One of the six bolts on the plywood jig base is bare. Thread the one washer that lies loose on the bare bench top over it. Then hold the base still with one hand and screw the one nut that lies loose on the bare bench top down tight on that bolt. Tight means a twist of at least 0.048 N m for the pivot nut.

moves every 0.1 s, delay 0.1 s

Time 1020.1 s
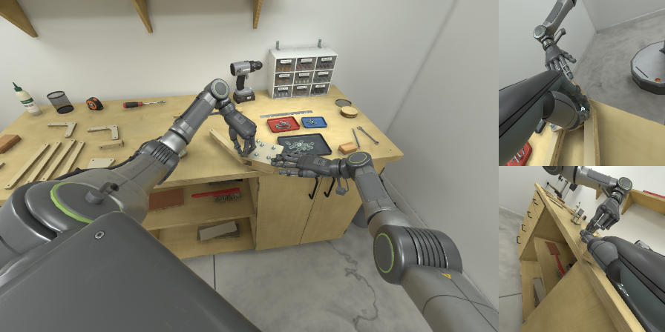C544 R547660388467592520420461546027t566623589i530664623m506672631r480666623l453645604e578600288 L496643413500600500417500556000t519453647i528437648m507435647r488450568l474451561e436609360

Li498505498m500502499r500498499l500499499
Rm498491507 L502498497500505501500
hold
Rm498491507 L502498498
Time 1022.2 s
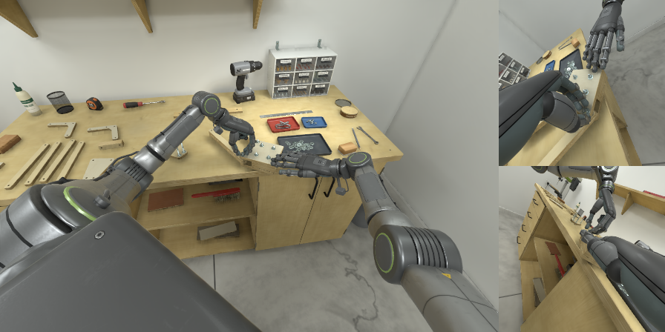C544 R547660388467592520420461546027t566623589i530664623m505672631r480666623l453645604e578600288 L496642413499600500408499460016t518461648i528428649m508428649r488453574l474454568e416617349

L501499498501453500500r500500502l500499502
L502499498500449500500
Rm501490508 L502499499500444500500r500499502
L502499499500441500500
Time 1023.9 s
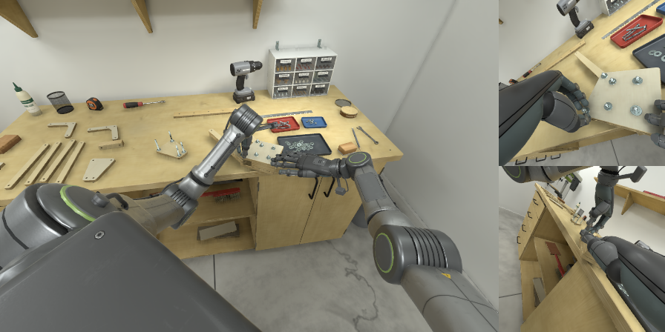C544 R547660388467592520420461546027t566623589i530664623m504672631r480666623l453645604e577600288 L497643412500600500531500405015t518460648i528428649m508427649r488452578l474453571e448635340

L501499500500501500500i500504500m500504500
Rm502491507 L501499499500503500500t500497500i500504500m500504500
L500499499500511500500t499496500i500504500m500504500
L499499499500522500500t499500500i500504500m500499500
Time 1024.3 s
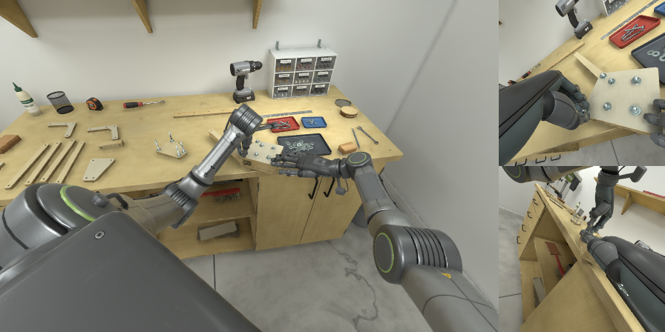C544 R547660388467592520420461546027t566623589i530664623m505672631r480666623l453645604e577600288 L497643412500600500528500404006t518456648i528433649m508432649r488452578l474453571e448635341

L499500499500535500500i500505500m500499500
L499500499500545500500t500495498i500501499m500503499l501500499
Rm500491508 L499499499500551499500t501489497i499502499m500505499r500500498l501500497
L498499498499553499500t501484495i499503498m499507497r500500496
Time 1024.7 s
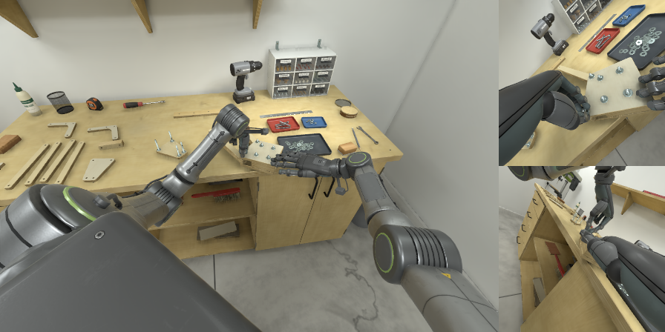C544 R547660388467592520420461546027t566623589i530664623m505672631r480666623l453645604e577600289 L497643413499600500486500401004t518456648i528436649m508433649r488452578l475453571e436632341

Rm500490508 L498499499499552499500i499505498l501500497
Rm500491506 L499499500500551498500r500500497l501500497
Rm500493505 L500498500500549498500t499488496r500500497l501499497
L500498500500547498500m500504499r500500497l500500497
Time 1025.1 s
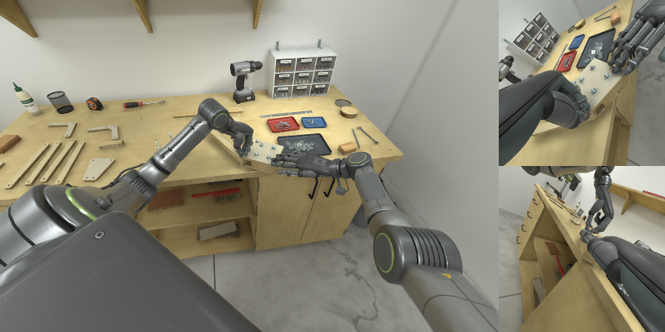C544 R547660388467592520420461546027t566623589i530664623m505672631r480666623l453645604e578600289 L496643412498600500431499428000t519454648i528437648m507435648r488452574l475453567e420623344

Rm500491507 L500498500500545498500r500499497l500500497
Rm501490508 L500498501500545499500r500499497l500500497
Rm501489508 L500498501500545499500
L500499501499547499500r499499497l500499498
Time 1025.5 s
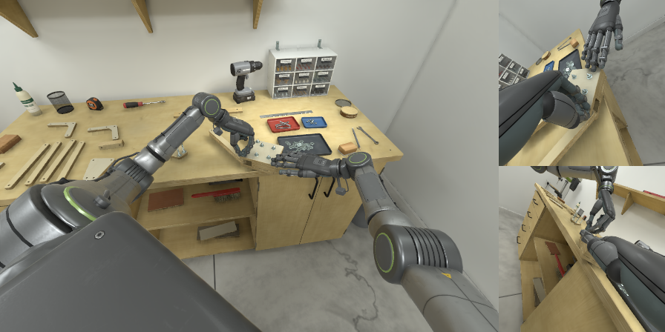C544 R547660388467592520420461546027t566623589i530664623m505672631r480666623l453645604e578600289 L496643413499600500403499474000t519454648i528437648m507436648r489452570l475453563e417616349

Rm501489508 L501499500499548499500
Rm501490508 L501498500499550500500
Rm501491507 L502498500500552500500t498488496i498506498r500498499l500499499
Rm501492507 L502498499500548500500
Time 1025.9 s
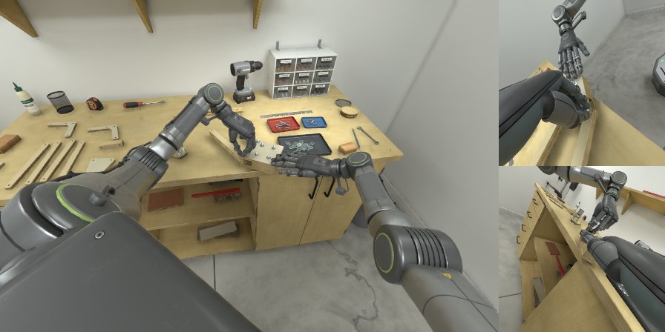C544 R547660388467592520420461546027t566623589i530664623m505672631r480666623l453645604e578600288 L496643413500600500405500531000t519453648i528436649m507436648r488451568l474452561e427612356

L502498499499540500500
Rm500492507 L502498498499526500500
Rm499491507
Rm499490508
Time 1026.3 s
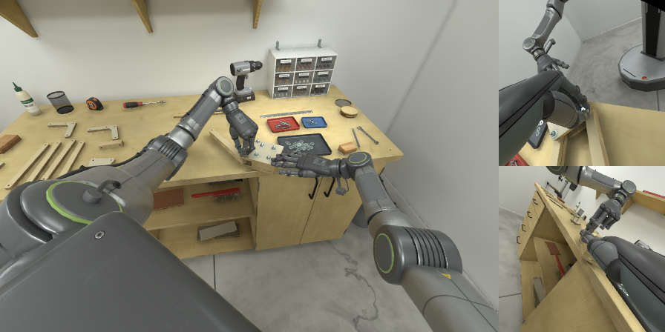C544 R547660388467592520420461546027t566623589i530664623m506673631r480666623l453645604e577600288 L496643413501600500427501568000t518454648i528436649m507436648r488449567l474451561e441607363

Rm498490508
Rm498490508
hold
Lt499492498i499503499m500502499
Rm498491507 Lt500499500i500501500m500501500
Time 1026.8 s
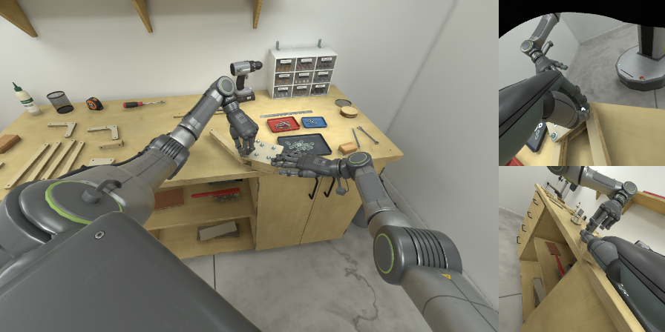C544 R547660388467592520420461546027t566623589i530664623m505672631r480666623l453645604e578600288 L496643413500600500428500569000t518454648i528436649m507436648r488449567l474451561e443606363

Rm499491507 L502498498500498500500t500501500i500499500m500499500
Rm499492506 L501497498500495500500
Rm500492506 L501498499500489500500t500500499i500499500m500498500
Rm501492506 L500497499500481500500i500499500m500498500
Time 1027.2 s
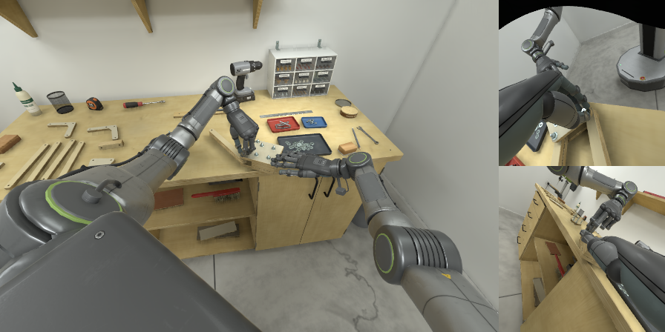C544 R547660388467592520420461546027t566623589i530664623m504672631r480666623l453645604e578600288 L496643413500600500426501568004t518457649i528435649m507435648r488449567l474451561e442607363

Rm501491507 L500497498500471500500t500502499i500496500m500496500
Rm501490508 L499498498500461500500t500506499i500492499m500494500r500502505l501502503
Rm501489508 L499499498501455500500i500492500r500501504l501502506
L499499497501452500500t500503500i500496500r500503505l501502506
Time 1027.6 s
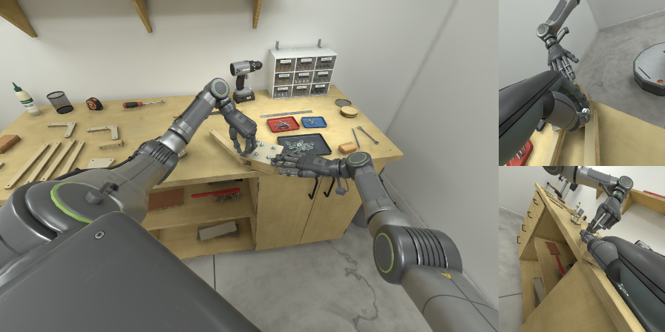C544 R547660388467592520420461546027t566623589i530664623m505672631r480666623l453645604e577600288 L496642413500600500409500542011t518459648i528431649m507431648r488450568l474451561e433609359

Rm500489508 L500499497501452499500m501498501r500501506l500501502
Rm500490508 L501498497500453499500l500500502
R500502495m500491507 L501499498500454499500r500499504l500500502
Rm500492507 L501499498501455499500r500500503l501501503
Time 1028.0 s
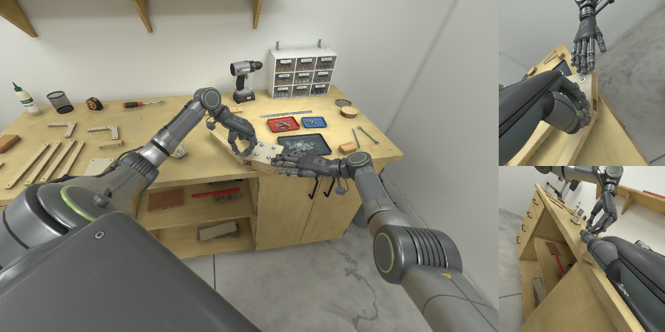C544 R547660388467592520420461546027t566623589i530664623m505671631r480666623l453645604e578600288 L496642413499600500401499486018t518462648i528426649m508427649r488452576l474453567e420614352

L501499498501455499500l501500502
L501499498501455499500l500500502
Rm500490508 L501498498501453499500
L501499498500449500500l500500501
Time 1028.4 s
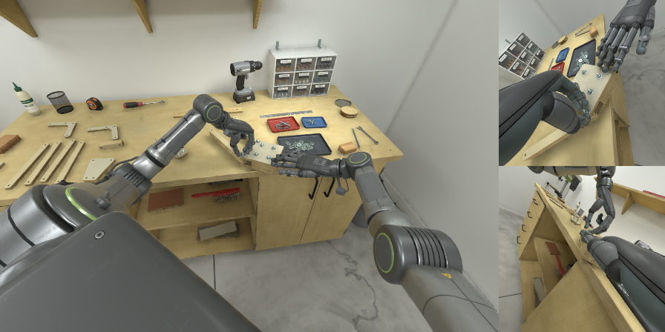C544 R547660388467592520420461546027t566623589i530664623m505672631r480666623l453645604e578600288 L496642413500600500422500437018t518462648i528427649m508427649r488452579l475454570e416620346

L501499498500445500500
L501500499500441501500
L502501499500441501500
L502500498500448501500
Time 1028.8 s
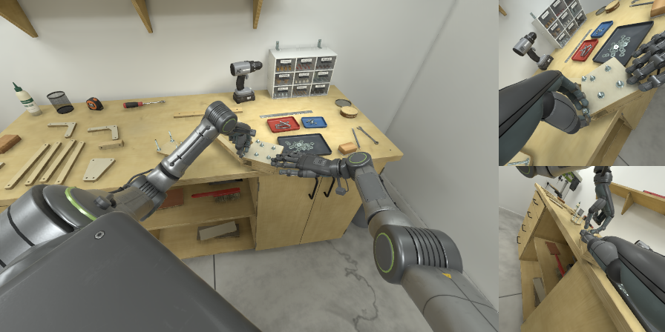C544 R547660388467592520420461546027t566623589i530664623m505672631r480666623l453645604e578600289 L496643413501600500475500403018t518462648i528427649m508427649r488452579l474454571e428629342

L502501497500459502500
L501500497500474502500
hold
hold
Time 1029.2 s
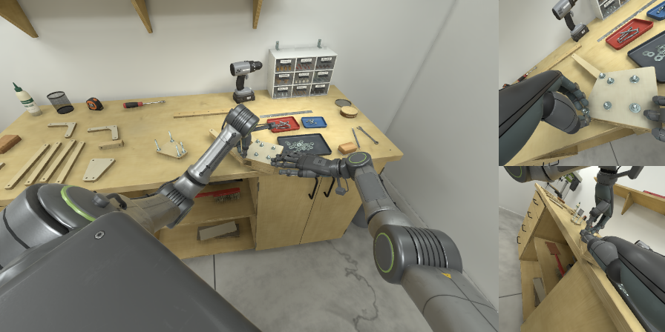C544 R547660388467592520420461546027t566623589i530664623m505672631r480666623l453645604e577600288 L497643412501600501529500404018t518462648i528427649m508427649r488452579l474454571e447634341

Rm500491507 L500500499
hold
hold
hold
L501499499m500502500
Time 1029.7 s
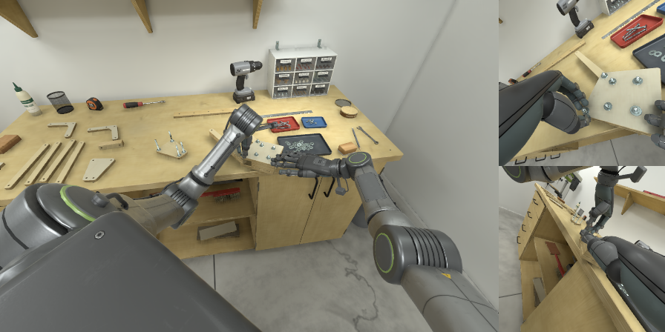C544 R547660388467592520420461546027t566623589i530664623m505672631r480666623l453645604e577600288 L497643412500600500531500405018t518462648i528427649m508427649r488452579l474454571e448635341

L501499500t500496501i500503501m500506500
L501499500500501500500
L500499500500504500500t500496500i500505500m500506500
L500499499500512500500t500494499i500507499m500501499
L500499498500522500500t500494500
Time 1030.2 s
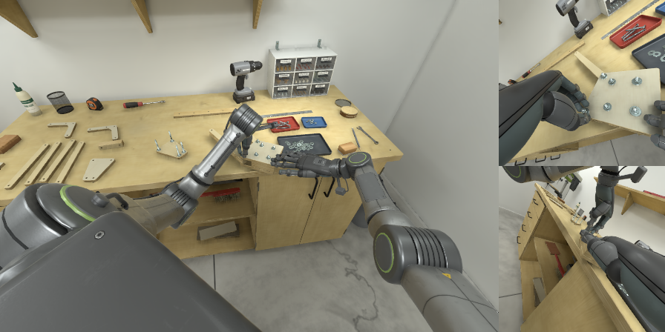C544 R547660388467592520420461546027t566623589i530664623m505672631r480666623l453645604e577600288 L497643413500600500529500404010t518459648i528430650m508431650r488452579l474454571e448634341

Rm500490507 L499499498500534500500t499500500i500505500
L498499499500544500500t500501500i500504501
Rm500490508 L498499499500551499500t500499499i500503500
L499499499500553499500t500492498i499501499m500503499r500500499l501500499
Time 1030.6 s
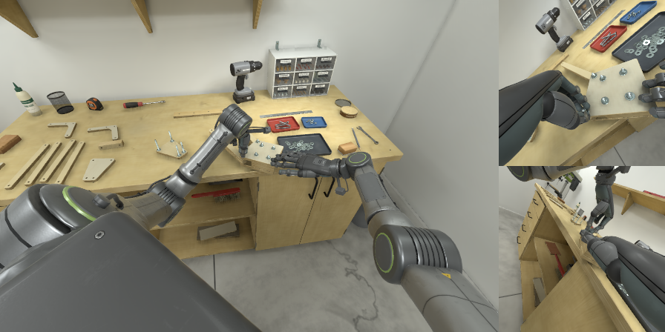C544 R547660388467592520420461546027t566623589i530664623m505672631r480666623l453645604e577600289 L497643413499600500494500400006t518457648i528436650m508431649r488452579l474454571e436632341

Rm501490508 L499499498500553499500t501487496i499503497m499505498r500500496l501499497
L499499499500551499500t501484495i499505497m499506497
Rm501489508 L499498500499549498500t500486496r500500496l501500497
L499498500499547498500r500500497l501500497
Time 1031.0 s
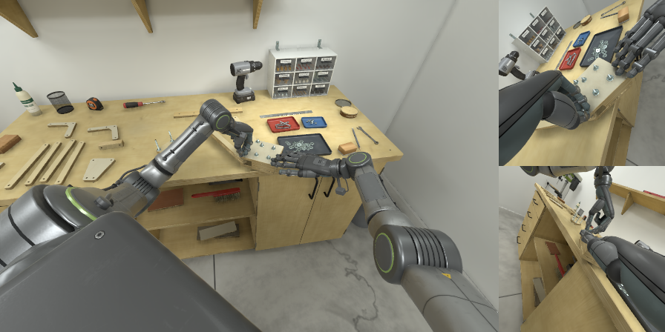C544 R547660388467592520420461546027t566623589i530664623m505672631r480666623l453645604e578600289 L497643413498600500431499428002t519454648i528437648m507432648r489452575l475453568e418621345

L500498500499545498500r500500497
L500498500500545499500i498505498r500500497l500500497
L501498500500545499500r500499497l500500497
L501498500500546499500r499499497
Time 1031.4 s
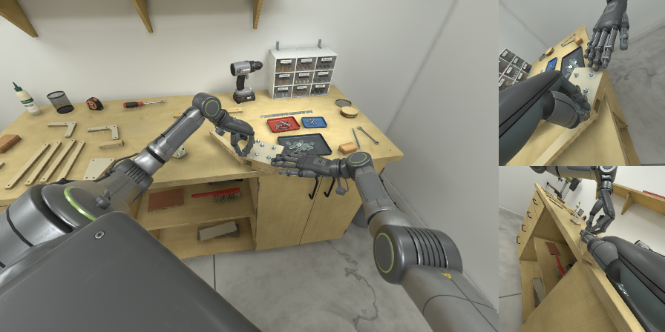C544 R547660388467592520420461546027t566623589i530664623m505671632r480666623l453645604e578600288 L496643413499600500405499468002t519454648i528436649m507433648r489452572l475453565e417616349

Rm501490508 L501499500499548499500r499499497l500499498
L501498500499550500500
Rm500491507 L502498500500552500500m500503499r500499498l500499499
Rm500490508 L502498499500547500500
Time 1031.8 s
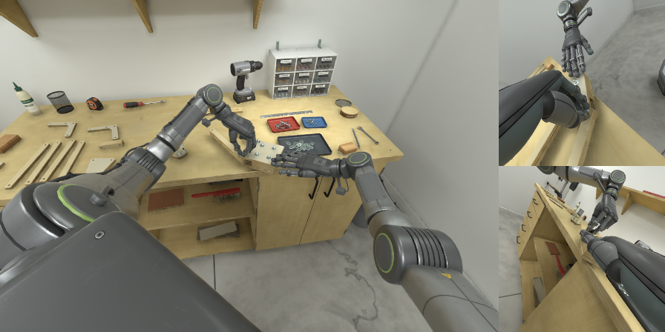C544 R547660388467592520420461546027t566623589i530664623m505672631r480666623l453645604e578600288 L496643413500600500403500524000t518453648i528436649m507434648r488451568l475452562e428611357

L502498498500539500500t500488496r500498499l500499499
Rm499489508 L502498498499525501500
L502498498499513501500
Rm498489508
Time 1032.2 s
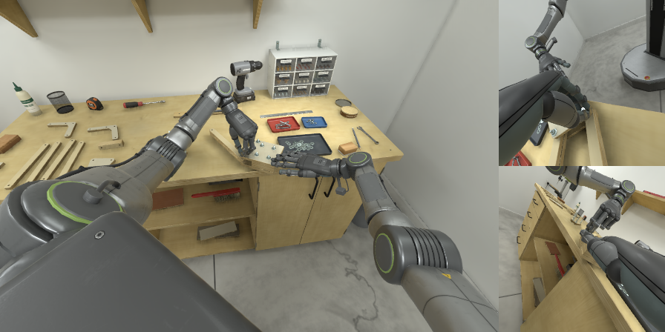C544 R547660388467592520420461546027t566623589i530664623m505672631r480666623l453645604e578600288 L496643413501600500425501566000t518453648i528436649m507434648r488450567l474451561e442607362

hold
hold
L502498498501499501500t500490496i499505498r500499499
Rm500491507 L502497498501498501500t500496498i500502499m500501499
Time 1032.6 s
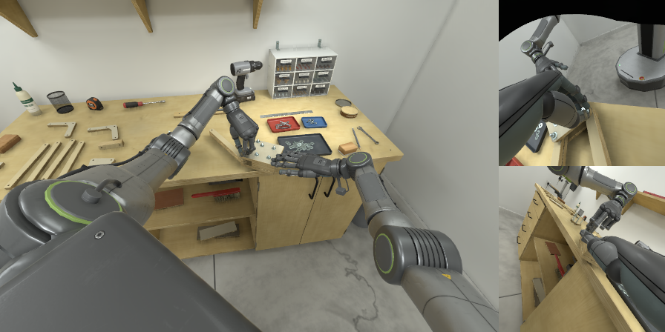C544 R547660388467592520420461546027t566623589i530664623m504671631r480666623l453645604e578600288 L496643413501600500428501570001t518453648i528436649m507434648r488449567l474451561e444606363

L501497498500495501500t500501500i500499500m500499500r500501500
Rm501491507 L501497498500491501500r500501500
Rm501491507 L500497499500483501500i500499500m500498500
Rm501491507 L500497498500474500500t500499500i500499500
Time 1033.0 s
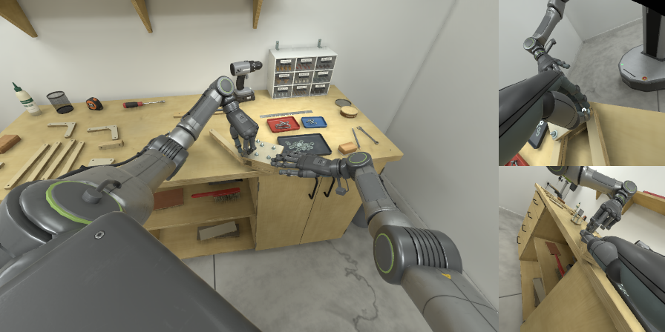C544 R547660388467592520420461546027t566623589i530664623m505672631r480666623l453645604e578600288 L496643413500600500424500564005t518456648i528435649m507433648r488450567l474451561e442607363

L499498498500464500500t500501499i500498500m500497500
L500498498500456500500t500506500i500494500m500494501r500501502l500501502
L499499498501453499500t500506499i500492500r500501505l500501504
L500499497501452499500r500501504
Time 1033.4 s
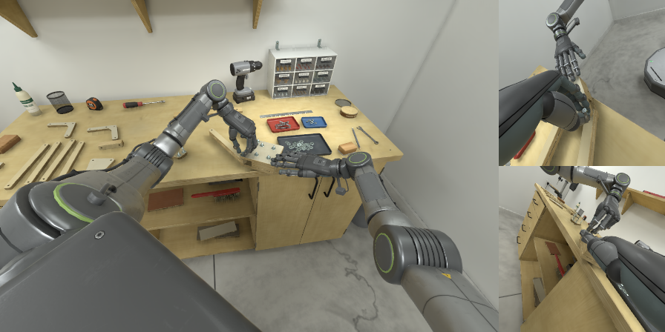C544 R547660388467592520420461546027t566623589i530664623m505672631r480666623l453645604e578600288 L496642413499600500403499526013t518460648i528430649m507428648r488451568l474452562e431610358

Rm500491507 L500499497501453499500t500501500i500498500r500501507l501501506
L501499497500454499500
L501499498501455499500r500501505l500500503
L501499498501455499500l500500502
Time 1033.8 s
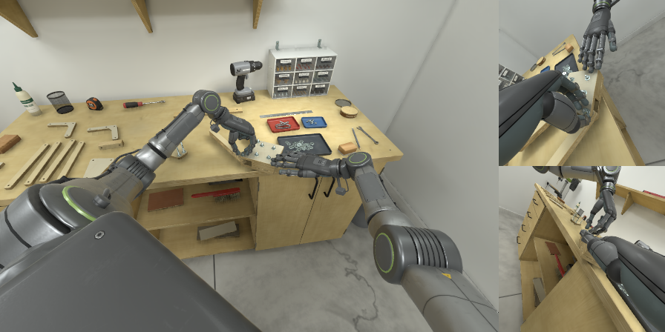C544 R547660388467592520420461546027t566623589i530664623m505672631r480666623l453645604e578600288 L496642413499600499404499470018t518462648i528426649m507427649r489452576l474453568e418615351

L501499498501454499500r500500502
L501499498501454500500
L501499498500451500500l501501501
L501499499500447500500
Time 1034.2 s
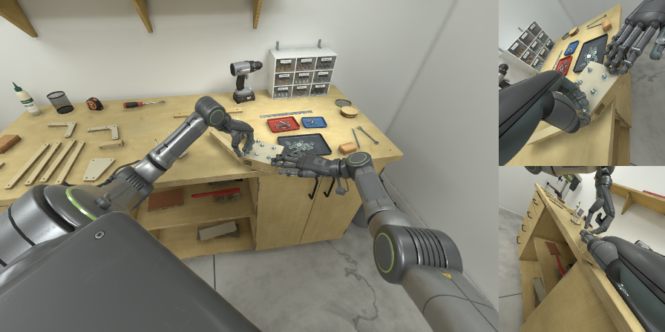C544 R547660388467592520420461546027t566623589i530664623m505672631r480666623l453645604e578600288 L497642413500600500434500425018t518462648i528426649m507427649r489452578l474453570e417621345

L501499499500444500500
L501500499500441501500l500500501
Rm501491507 L502500498500446501500
L502501497500454502500
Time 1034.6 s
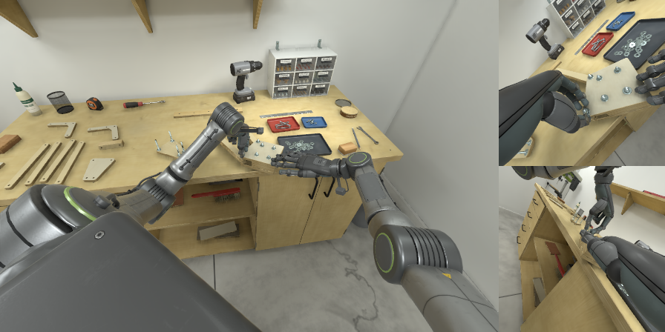C544 R547660388467592520420461546027t566623589i530664623m505672631r480666623l453645604e578600288 L497643413502600500495500400018t518462648i528426649m507427649r489452578l475454571e432630342

L502501497500468502500
hold
hold
Rm500491507
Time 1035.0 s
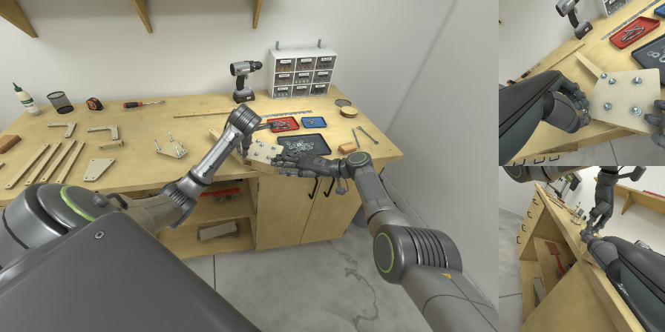C544 R547660388467592520420461546027t566623589i530664623m505672631r480666623l453645604e577600288 L497643412501600500530500405018t518462648i528426649m507427649r489452578l475454571e448635341

L500499499
hold
Lt500498500i500501500m501501500
Lt500495500i500504500m501504500
L501498499
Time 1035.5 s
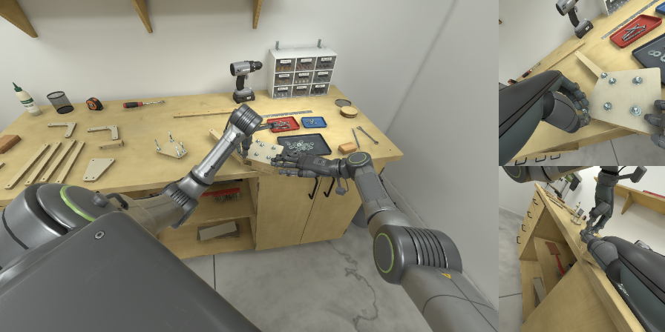C544 R547660388467592520420461546027t566623589i530664623m505672631r480666623l453645604e577600288 L497643413500600500530500405016t518461648i528427649m507427649r489452578l475454571e448635341

Rm500492507 Lt500495500i500504500m500504500
Lt500496500i500504500m500504500
Rm500491507 L500499499t500496500i500504500m500504500
Rm500490508 Lt500501500i500504500m500499500
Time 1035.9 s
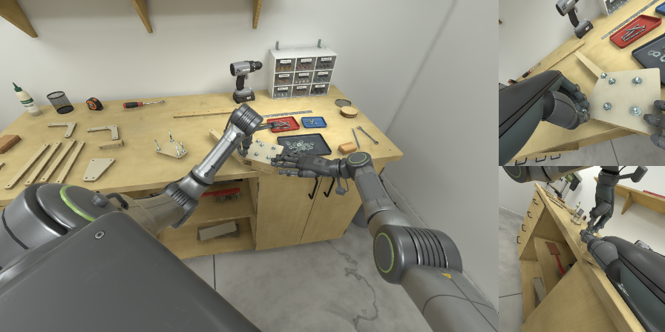C544 R547660388467592520420461546027t566623589i530664623m505673631r480666623l453645604e577600288 L497643413500600500530500405006t518456648i529432649m508431649r489452578l475454571e448634341

Lt500501500i500505500
Rm500489508 Lt500496499i499501500m499502499
L500499499500499500500t500490497i499502498m499505498r500500498l500500498
Lr500500496l501500497
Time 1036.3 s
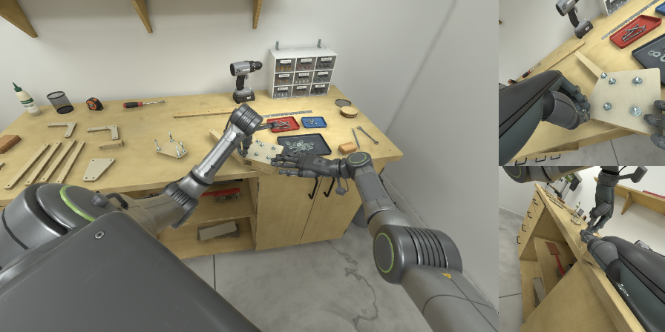C544 R547660388467592520420461546027t566623589i530664623m505672631r480666623l453645604e577600288 L497643413500600500530500405005t518455648i528435649m507432649r489452578l475454571e448634341

Rm500489508 L500499499500501500500t501491497i499503498m500505498
L500499499500504500500t501490497i499504499r500500496l501499497
L499499499500513500500t501489497m500506498r500500497l501499497
Rm501490508 L499499499500523500500t500488496i499505499r500500497l501499497
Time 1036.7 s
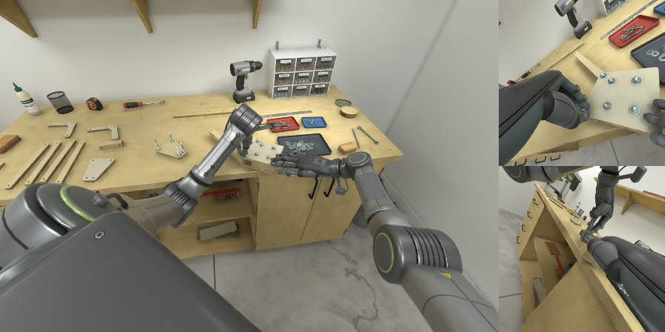C544 R547660388467592520420461546027t566623589i530664623m505671631r480666623l453645604e577600289 L497643413500600500528500404002t518454648i528435648m507433648r489452574l475453567e448634341

Rm501491507 L499499499500536500500t500487496m500506498r499500497l500500497
L499499499500545500500r499499497l500500497
L499499499500551499500r500499497
L499499499500553499500m500504498r500499497l500499498
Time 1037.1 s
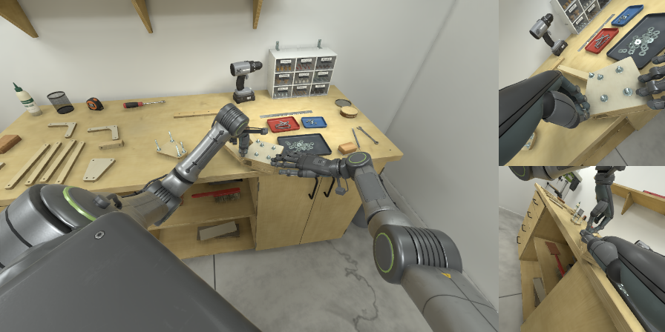C544 R547660388467592520420461546027t566623589i530664623m505672631r480666623l453645604e577600289 L497643413499600500485499401000t519453648i528436649m507435648r488452570l475452563e436632342

Rm502491507 L499499499500553498500
L500499499500551498500
L500499500500549498500r499498499l500499499
L500499500500547498500
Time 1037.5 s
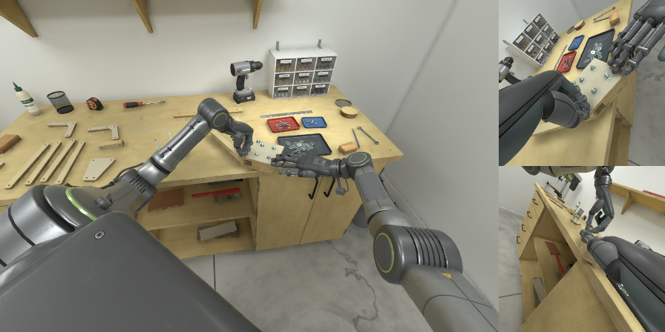C544 R547660388467592520420461546027t566623589i530664623m505672631r480666623l453645604e578600289 L496643413498600500430499428000t519453648i528436649m507435648r488451568l474451562e420623345

Rm501491507 L500498500500545498500
Rm500491507 L501498500499545499500
L501498500499545499500
L501499499500547499500
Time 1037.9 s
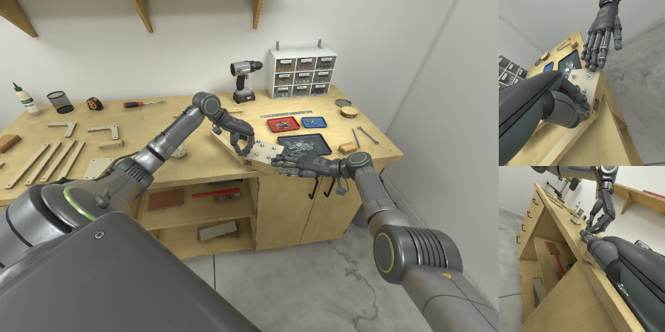C544 R547660388467592520420461546027t566623589i530664623m505672631r480666623l453645604e578600288 L496643413499600500403499476000t519453648i528436649m507435648r488450567l474451561e418616349

Rm499492507 L501499499500548499500
L501499499500550500500
Rm499491507 L502499499500551500500t499488495r500499499
Rm499490508 L502498499500546501500
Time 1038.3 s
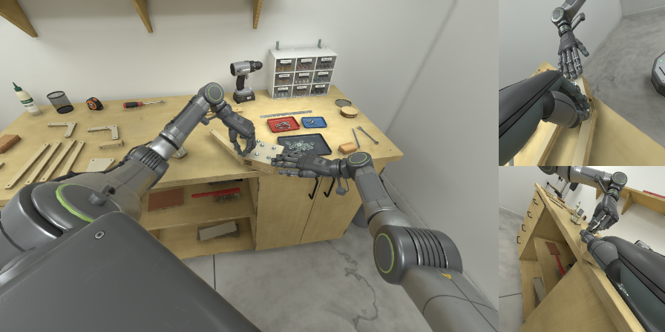C544 R547660388467592520420461546027t566623589i530664623m505672631r480666623l453645604e578600288 L496643413500600501406500533000t519453648i528436649m507435648r488450567l474451561e428611357

L502498498499538501500
Rm500490508 L502498498499525501500
hold
Rm500490507 L501498497
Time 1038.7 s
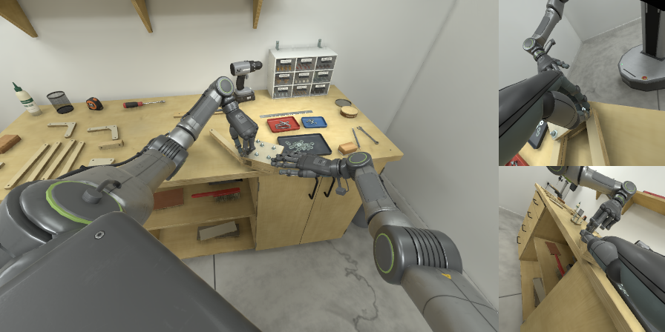C544 R547660388467592520420461546027t566623589i530664623m505672631r480666623l453645604e578600288 L496643413501600500427501568000t519454647i528436649m507435648r488449566l474451561e442607363

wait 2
Rm499490508
Rm499491507 Lt499493498i499502499m500501499
L501498498500499501500t500499500i500501500m500501500
L501498498500497501500t500501500i500499500m500499500
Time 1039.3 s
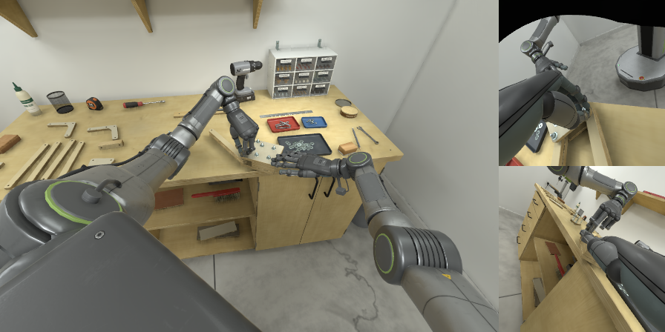C544 R547660388467592520420461546027t566623589i530664623m505672631r480666623l453645604e578600288 L496643413501600500428501570001t519454647i528435649m507435648r488449566l474451561e443606363

Rm500491507 L501498498500494501500
Rm500492507 L500498498500488500500t500500499i500499500m500498500
Rm501492507 L500497498501480500500t500500499i500499500
L499497498501470500500t500503499i500495500m500495500
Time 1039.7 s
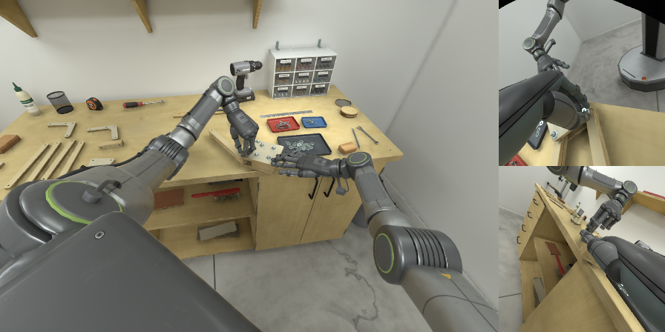C544 R547660388467592520420461546027t566623589i530664623m505672631r480666623l453645604e577600288 L496643413500600500422500563005t519457648i528434649m507433648r488449566l474451561e439607362

Rm501490508 L499498498500460500500t499505500i500492500m500495501r500502505l500501502
Rm500490508 L499499498500454500500t499505501m500495501r500502504l501502507
L499499498500452499500i500497500r500502508l500502504
L500499498501453499500t500501500
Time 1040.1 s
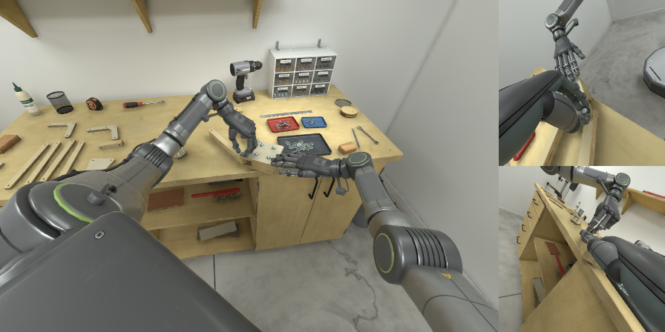C544 R547660388467592520420461546027t566623589i530664623m505672631r480666623l453645604e577600288 L496642413499600500404499527016t518461648i528427649m507428649r488451570l474452564e429611357

Rm500491507 L500499498501453499500r500500504l501502503
L501499497501454499500r500500502
Rm500492506 L501499498501455499500r500500502l501501503
L501499498501455499500r500500502
